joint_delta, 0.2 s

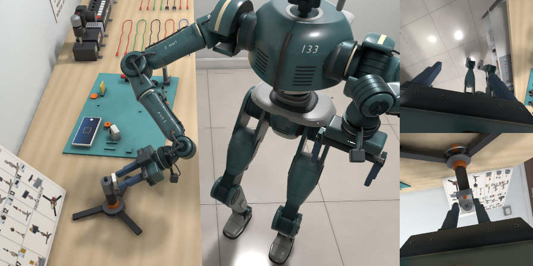R joints 69 40 -102 102 5 -100 117, 547 -288 138, 70 -62 -37, 66 75 0, 36. L joints 129 57 -107 112 -65 98 -127, 387 253 372, 0 0 -100, 0 -100 0, 110. Torso joints 395. Base. Camera 1003 269 1025, -59 -37 -71, -53 85 0

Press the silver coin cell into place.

R499499502514500485500500 B500500500
